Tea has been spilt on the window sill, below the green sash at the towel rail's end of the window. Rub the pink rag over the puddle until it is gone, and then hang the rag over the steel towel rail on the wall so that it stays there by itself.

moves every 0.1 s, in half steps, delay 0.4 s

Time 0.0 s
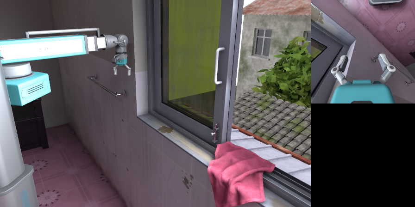C520 R450592613500600500403500524070e430543598

hold
R509500489504502499500
R524500471509504497500
R541498448518508496500
R557496427523512494500
R564494416526514491500
R568490415526516489500
R568488415526516489500
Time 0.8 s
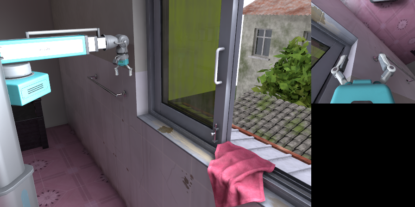C520 R454591609501600505403500526070e431543595

R568486415526514489500
R568484415525514487500
R566480416525516487500
R566480416523516488500
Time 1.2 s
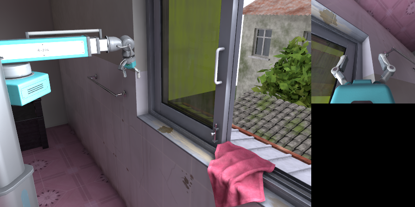C520 R469590589510596526407500538070e441543568

R568480415521514486500
R568480415519514487500
R566480416518514490500
R568480415515516488500
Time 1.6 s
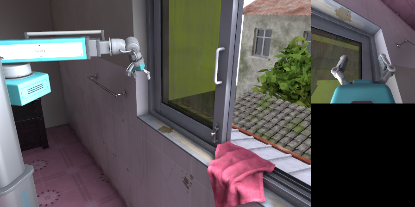C520 R482586572521589540411499546070e447543552

R568482415513516489500
R568482415513514489500
R566484416512514492500
R567484413510516492500
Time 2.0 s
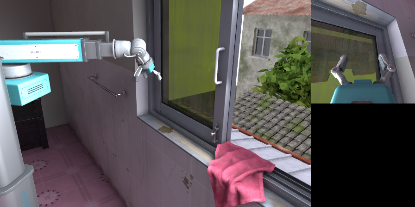C520 R499581551534579550418500557070e457543528

R568486415507516491500
R568486415507514491500
R566488416506514494500
R567490413504516494500
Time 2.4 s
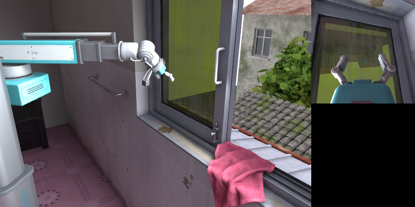C520 R513578532545572553424499565070e467543511

R567492413504516494500
R567492413504514494500
R567494413503514497500
R567494413503516497500
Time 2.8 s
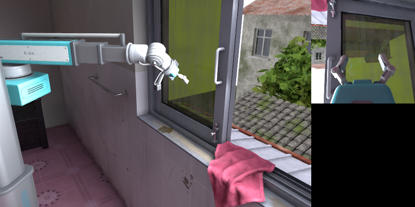C520 R526576516553567551431500572070e475543500

R567494413501516496500
R567494413501516496500
R567494413503514497500
R565494414503514497500
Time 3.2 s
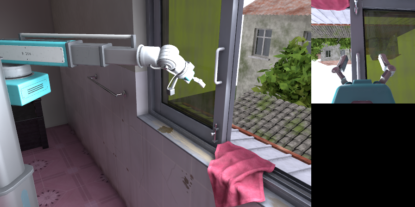C520 R543574495562564546440499580070e490543481

R567494413501516497500
R567494411501516496500
R567494413501514496500
R567494413501516496500
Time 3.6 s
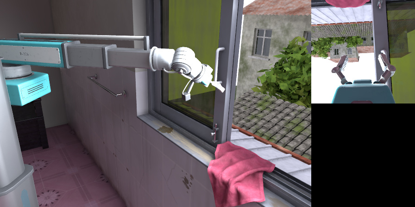C520 R557573476568561540449499586070e502543466

R567494411501516497500
R557496425501512497500
R544496443501510497500
R526496466
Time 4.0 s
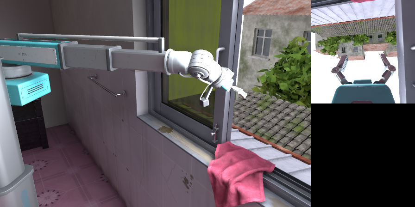C520 R572572456574559533460500591070e514543452

R511498488499504498500
hold
hold
R498500501
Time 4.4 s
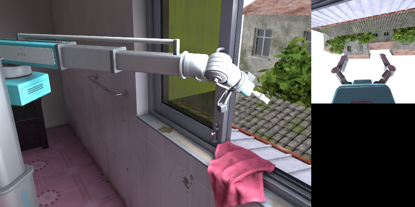C520 R582571443577557528466500594070e523543442

R500502500
R500508500
R500516500e500516500
R500524500e500522500
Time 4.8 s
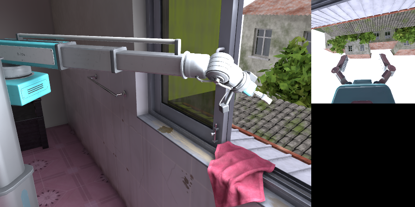C520 R582571443577557527467500594070e523543442

R500530500e500530500
R500538500e500536500
R500546500e502542499
R500552500e503544501
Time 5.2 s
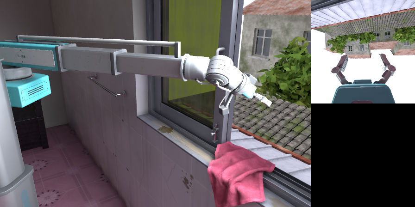C520 R582573443577557527467500594070e523545442

R501558502e505544502
R501556502e504544501
R500554500e502544499
R498550501e500544500
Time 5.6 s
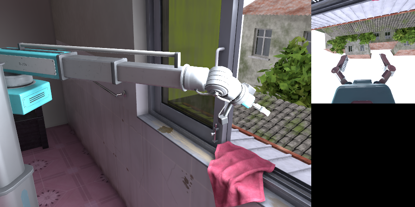C520 R582582443577558527467500594070e523552442

R498550501e500544500
R500552500e502544499
R500554500e502544499
R500552500e502544499
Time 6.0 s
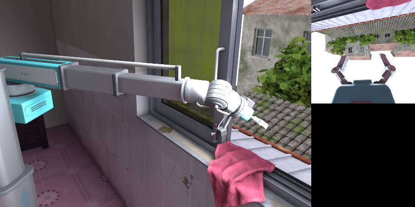C520 R582593443576559527467500594070e523563442

R500552500e502544499
R500552500e502544499
R500550500e500544500
R500550500e500544500
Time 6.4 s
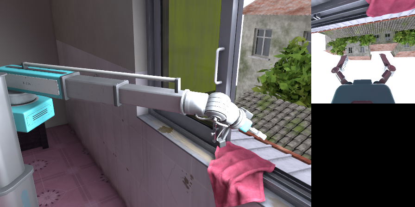C520 R582603443576559527467500594070e523573442

R500550500e502544499
R500550500e502544499
R500550500e500544500
R500552500e502544499
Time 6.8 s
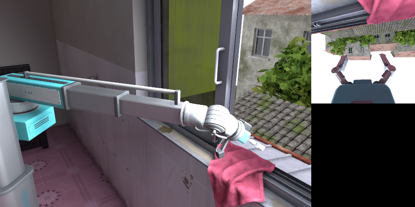C520 R582613443576559527467500594070e523583442

R500552500e502544499
R501554502e503544501
R501550502e500544500
R500552500e500544500
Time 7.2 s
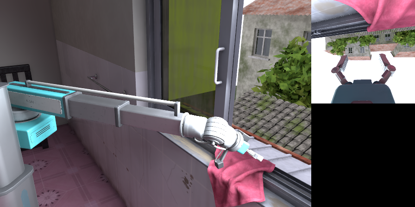C520 R582624443576559527467500594070e523595442

R498550501e499544498
R498550501e500544500
R500550500e502544499
R500552500e502544499
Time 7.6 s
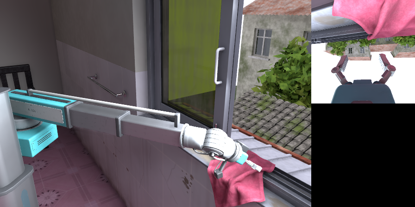C520 R582634443576559527467500594070e523605442

R500548500e502544499
R500540500e497544499
R500532500e497536499
R500522500e500522500
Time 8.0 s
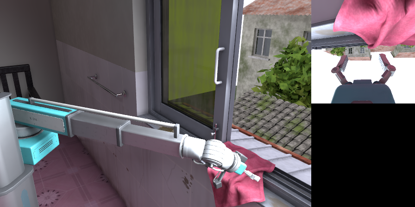C520 R582644443576559527467500594070e523615442

R500510500e502510499
R500504500
hold
hold
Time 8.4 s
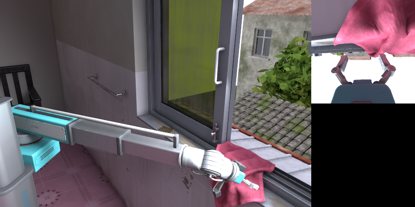C520 R582651443577557527467500594070e523623442

R501502502499500503500
R508514506497500510500
R517524511495500516500
R519528512494500519500
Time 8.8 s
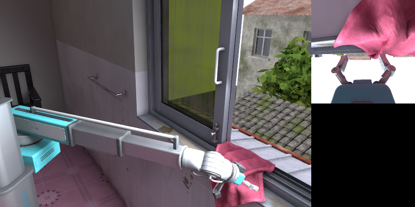C520 R582651443577557527467500594070e523623442

R517526511492500520500
R511522507493500517500
R503516503496500512500
R497512499497500510500
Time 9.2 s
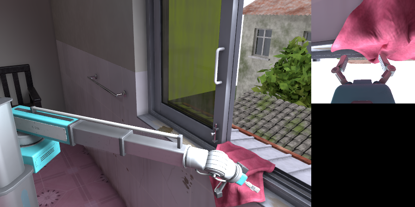C520 R585655445571566525467500594070e528623444

R499510498496500508493
hold
R501504497498498501490
R501502496499498498500
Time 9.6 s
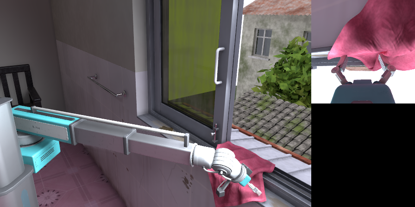C520 R586659446564573523467500594070e533623446

R502500495498500494490
R502500495496500495490
R502500495496500495490
R504500494496500495490
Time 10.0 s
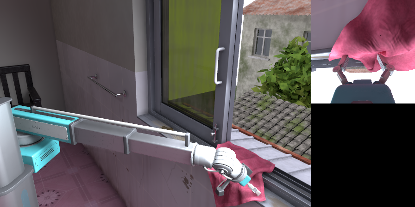C520 R585659446563574524467498594063e533623445

R504500494496500495490
R505502496497500497490
R505502496497500497490
R502502495497500497490
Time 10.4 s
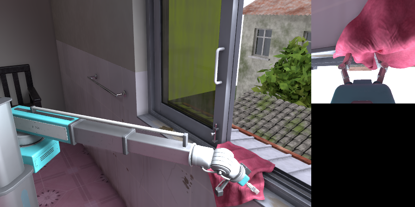C520 R585658446566571525467498594050e531623445

R502502495497500497490
R502502495497500497490
R503502497497500497490
R503502497497500499490
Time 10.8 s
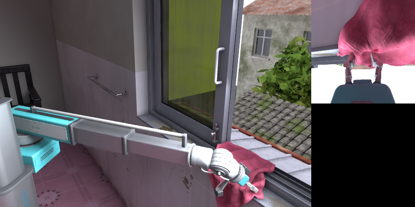C520 R585657446567570525467498594033e530623445

R503502497498500501490
R503502497496500501492
R504502499497500499495
R501494497500500494500
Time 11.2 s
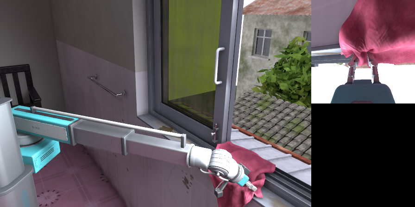C520 R584657445568569525467499594019e529623444

R496486495502500489500
R485476493504502482500
R471468491507504478500
R449476486505504484490
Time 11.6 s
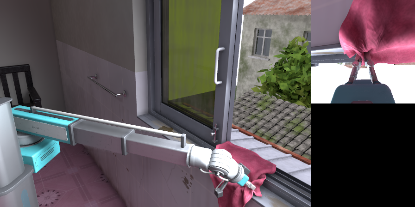C520 R585656445569568525467499594005e529623444

R428490482502506493500
R419498481500508500500
R421502481501508502500
R435502484501508502500
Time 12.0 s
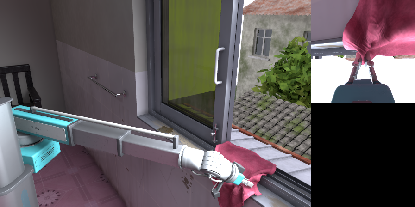C520 R580652443577558526468500595005e522623443

R454502490
R475502494498502501500
hold
hold
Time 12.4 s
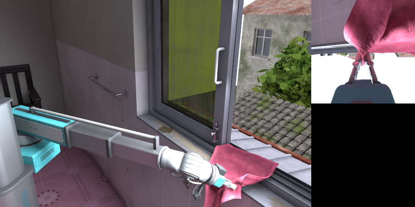C520 R563651439579557522473500596005e505623441

R503500501500502500500
hold
hold
hold
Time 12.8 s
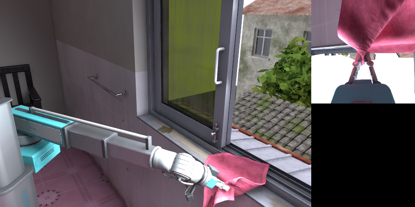C520 R559652438579558521475500597005e499623441

hold
hold
hold
hold
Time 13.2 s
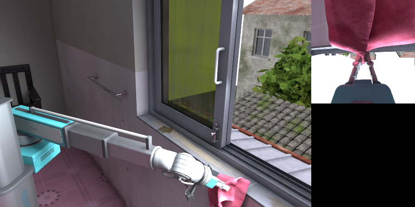C520 R559652438579558520475500597005e499623441

hold
hold
hold
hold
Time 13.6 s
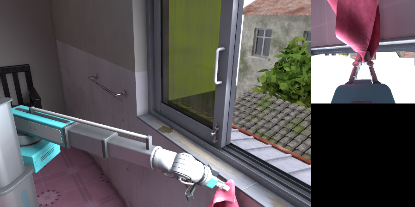C520 R559652438579558520475500597005e499623442

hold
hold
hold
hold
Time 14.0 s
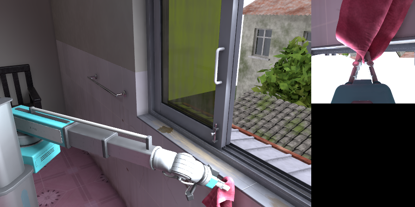C520 R559652438579558520475500597005e499623442

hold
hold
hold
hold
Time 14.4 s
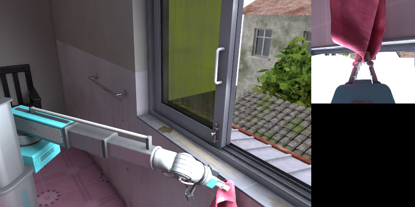C520 R559652438579558520475500597005e499623442

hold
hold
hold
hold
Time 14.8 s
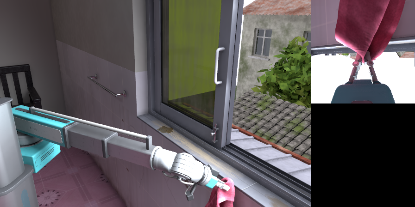C520 R559652438579558520475500597005e499623442

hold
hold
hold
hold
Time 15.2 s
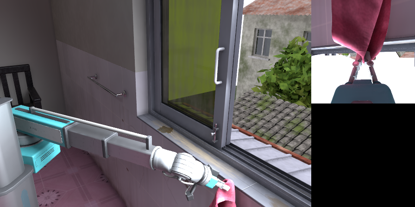C520 R559652438579558520475500597005e499623442

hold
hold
R490500520500498500500
R477500544500496500500
